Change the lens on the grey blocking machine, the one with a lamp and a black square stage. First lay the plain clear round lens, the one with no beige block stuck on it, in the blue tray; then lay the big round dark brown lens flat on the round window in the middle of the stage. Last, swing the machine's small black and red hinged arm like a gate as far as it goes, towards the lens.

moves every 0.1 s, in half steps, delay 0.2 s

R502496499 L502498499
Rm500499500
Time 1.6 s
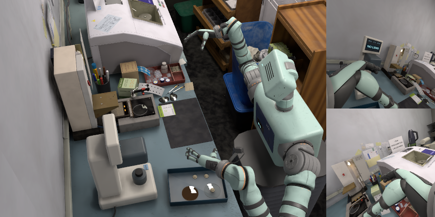C547 R530770607438540433426496567081t513490603i518589604m503590605e604822626 L528772451489544589599510508080t513510603i518411604m503411605e593808374

Ri498500500m500484499
Ri496500500m500463488
Ri496500500m501453468
Ri497500500m502465463
Rm501485473
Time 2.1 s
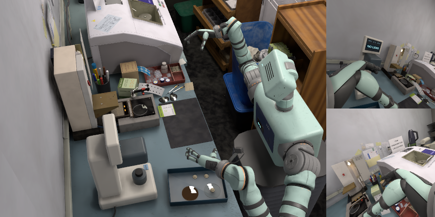C547 R529770607438540433426496567073t513490603i515589604m503561599e603822626 L528772451489544589599510508080t513510603i518411604m503411605e593808374

hold
Rm500499494
hold
R498500494504496500500t500504501i500496501
R488504487512492502500t500515503i500486503m500500497
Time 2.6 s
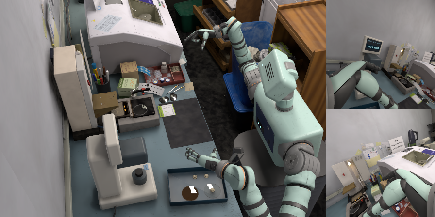C547 R529770607438540433426496567061t513489603i513589604m505537564e603822626 L528772451489544589599510508080t513510603i518411604m503411605e593808374

R477510481519486503500t500507502i500493502m500500499
R468514474523480504500t500497499i500504499
R462516470528478504500
R461516468530478505500e449508493
R460514467530478505500
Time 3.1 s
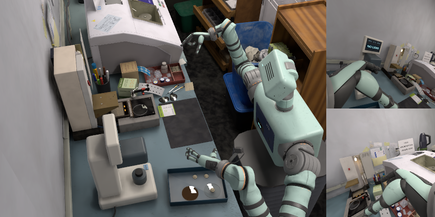C547 R523774602445550433418485555052t513495605i513584605m505536562e598823626 L528772451489544589599510508080t513510603i518411604m503411605e593808374

R460514467530478505500 L504496498
R461516468530476505500
R461516468530476505500
R463516468528478506500e455498490
R463516468528478506500e454498488
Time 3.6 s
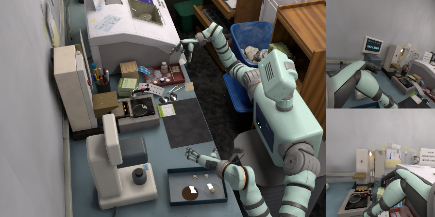C547 R512780594458567439409469529058t513492604i513587604m505536562e586823624 L528772451489544589599510508080t513510603i518411604m503411605e593808374

R460516467530478505500e457494490
R460516467530476505500e457490490
R463516468530476505500e459490489
R463516468530478505500e459490489
R462516466528478506500e458488487
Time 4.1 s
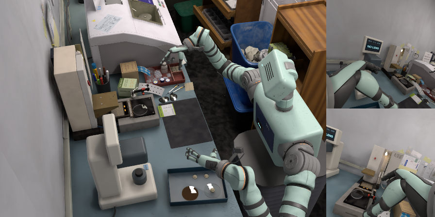C547 R500786585467581451408461498058t513491604i513587604m505536562e574822622 L528772451489544589599510508080t513510603i518411604m503411605e593808374

R462516466528478506500e457488485
R462516466530478505500e456486483
R462516466530478505500e456486481
R463516468528478506500e457488479
R463516468528476506500e456488477
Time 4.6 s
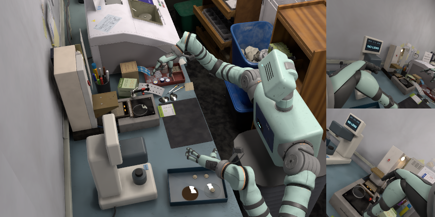C547 R489792577472591470413463467058t513491604i513587604m505536562e562818619 L528772451489544589599510508080t513510603i518411604m503411605e593808374

R462516466530476505500e457488474
R462518466530478505500e456488473
R464518465528478506500e457490470
R464518465528478506500e459492467
R465520467530478505500e459494463
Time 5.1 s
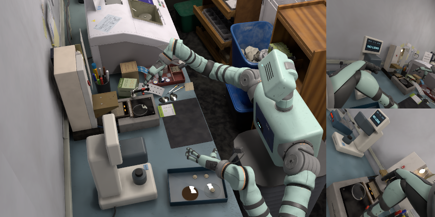C547 R478798568473596491425473440058t513491604i513587604m505536562e551814612 L528772451489544589599510508080t513510603i518411604m503411605e593808374

R465528467530476505500
R466540469528476506500
R469554472528478506500
R475556476524482505500
R482548483517488504500
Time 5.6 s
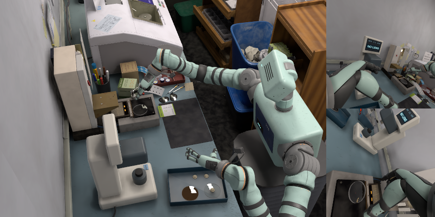C547 R467807560469594511442491419058t513491604i513587604m505536562e540813603 L528772451489544589599510508080t513510603i518411604m503411605e593808374

R492530490510492503500
R498510496
R502500499
hold
L503498501
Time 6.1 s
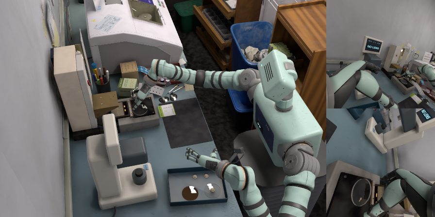C547 R463817557466592519450499414058t513491604i513587604m505536562e539818598 L528772451489544589599510508080t513510603i518411604m503411605e593808374

hold
R503496501
R505494502
hold
R504494500
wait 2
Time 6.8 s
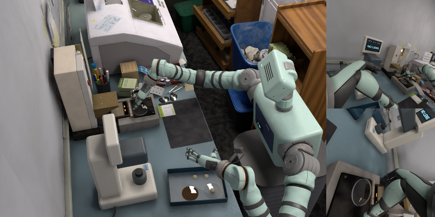C547 R463816557466592519449499414058t513491604i513587604m505536562e539818598 L528772451489544589599510508080t513510603i518411604m503411605e593808374

hold
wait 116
R503518501e504518490
R503538503
R503548503
R504548500
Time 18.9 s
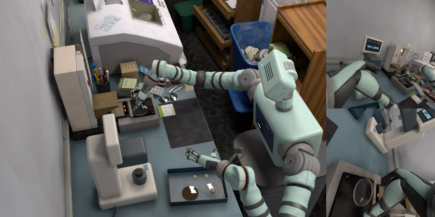C547 R463819557466592519449499414058t513491604i513587604m505536562e540819598 L528772451489544589599510508080t513510603i518411604m503411605e593808374

R503536501
R503522501
R503520501
R501524502t502507502i500494501
R498524505i501494502
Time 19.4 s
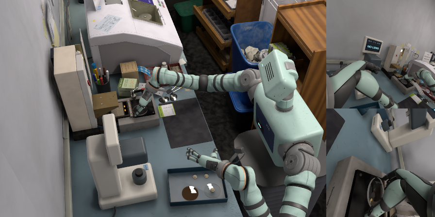C547 R464828557465592519449499414059t509490603i512587604m505536562e544826597 L529772450489543589599510508080t513510603i518411604m503411605e593808374

Rt506510503i503492503m500500498
Ri503492503
Rm501500497
hold
hold
Rt506516503i503487503m500500499
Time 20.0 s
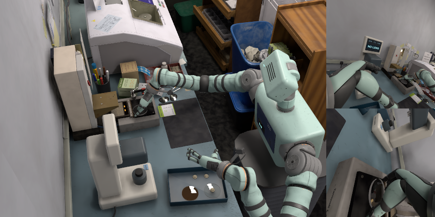C547 R464829556465591520449499414059t506490602i510587604m505537559e544826597 L529772450489543589599510508080t513510603i518411604m503411605e593808374

Rt506526504i503477504m500500498
Rt507534503i504469503m500500497
hold
Rt509527501i504470502m500500497
Rt510522500
hold
Rm500501499
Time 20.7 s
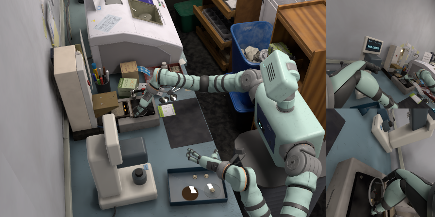C547 R464828556464591519450499414043t502505605i510584605m506537555e544826597 L529772450489543589599510508080t513510603i518411604m503411605e593808374

hold
Rt511514501i503476502m500501499
Rt511510501i503480502
Rt511507501i503483502
Rt511505501i503485502
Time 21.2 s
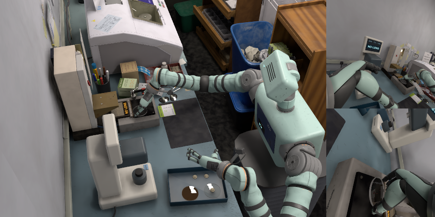C547 R464828556464591519450498414042t501506604i510584605m506538553e544826597 L529772450489543589599510508080t513510603i518411604m503411605e592808374

Rt511503501i503486502
hold
R496518510i503486502
R496510510
R496500510t511502501
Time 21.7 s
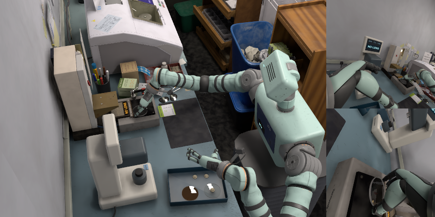C547 R464828556464591519450498414043t501506604i510585604m506538553e544826597 L529772450489543589599510508080t513510603i518411604m503411605e592808374

R499492509i502487502
R504480500501502497500t507502501i500487502e490490496
R512468487t502504501i500491501e485486491
R521458461t499507501i501493501e481482491
R533456433t498508500m500500501e476482484
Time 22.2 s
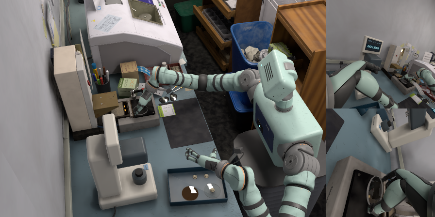C547 R464827557466592519450499414044t511502604i513580605m506538553e543825597 L528772451489544589599510508080t513510603i518411604m503411605e593808374

R541468414t498508500e476490473
R546490406t499507500e482502466
R549504402e484510461
R551508403e482510456
R551508403e481510449
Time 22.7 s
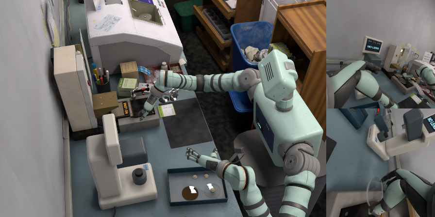C547 R472819538466592520449500414044t508502604i514579606m506538554e537821592 L528772450489544589599510508080t513510603i518411604m503411605e593808374

R553508403497498499500e481508443
R552506401e481506439
R550506402e483504431
R549508404500498500500e486504428
R551508403e490504424
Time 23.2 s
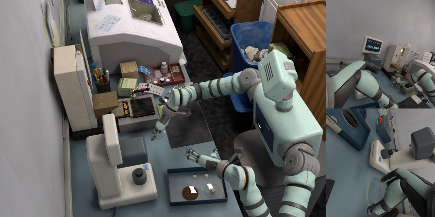C547 R486822510466592519450499414044t508502604i514579606m506538554e532823578 L528772451489544589599510508080t513510603i518411604m503411605e593808374

R552508405e493504421
R552508405
R550516406
R548526411
R540530428
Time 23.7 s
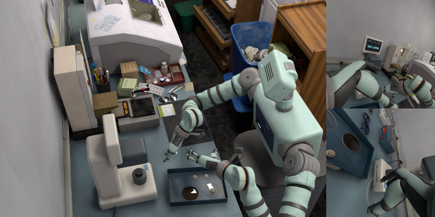C547 R499825483466592520450500413044t508502604i514579606m506538554e529824556 L528772450489543589599510508080t513510603i518411604m503411605e593808374

R528528452
R517520473
R508508493
R503500501
hold
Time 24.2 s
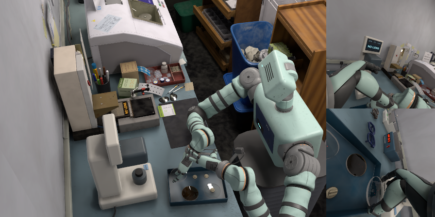C547 R508832465466592520450500413044t508502604i514579606m506538554e532825542 L528772450489543589599510508080t513510603i518411604m503411605e593808374

hold
hold
hold
R500498504
hold
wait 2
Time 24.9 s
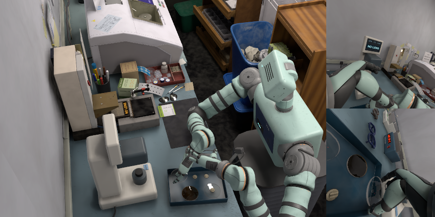C547 R508833465466592519450499413044t508502604i514579606m506538554e532826542 L528772450489543589599510508080t513510603i518411604m503411605e593808374

R503514503498498501500
R503532503
R502540504498500501500
R502542504
R503530503498500501500
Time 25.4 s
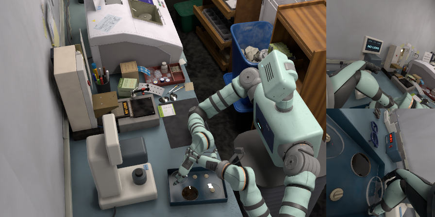C547 R508838465465592518451499413044t508502604i514579606m506538554e533827544 L528772450489543589599510508080t513510603i518411604m503411605e593808374

R503518503t500505500i500496500
Rt500502500i500499500
Rt500499500i500501500
R501498502
Rt500498500i500501500
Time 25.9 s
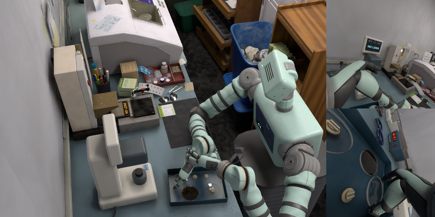C547 R508844465465592517451498413045t508501604i513580605m506538554e534831547 L528772450489543589599510508080t513510603i518411604m503411605e593808374

Rt501497500i501502500
Rt501494500i500505500m500500501
Rt503494500i500505499m500499504
Rt504495500m500500505
Rt505496500i499500500m500500505
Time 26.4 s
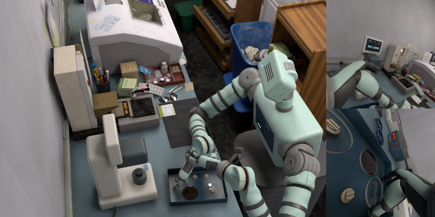C547 R508844465465592517451498413052t508497604i514585605m506538555e534831547 L528772450489543589599510508080t513510603i518411604m503411605e593808374

Rt505497500m500500504
Rt505498500m500499503
R501494502
R501492502t504499500
R502492504
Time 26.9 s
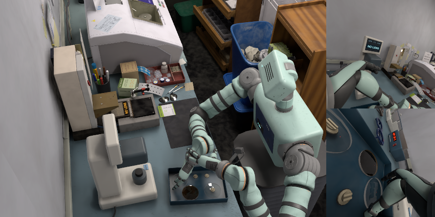C547 R508844465465592517451498413056t512493604i513586605m506537561e534831547 L528772450489543589599510508080t513510603i518411604m503411605e593808374

Rt500501500
Rt498501500
R503496501t497501500
Rm500500501
hold
hold
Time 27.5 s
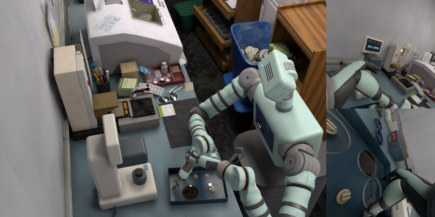C547 R508843465465592517451498413055t514493604i513585605m506536562e534830546 L528772450489543589599510508080t513510603i518411604m503411605e593808374

R502474504
R502452504500498500500t500499500i500501500
R504448500500488500500t500496499i500504499
R507454497500476500500
R508472494500468500500
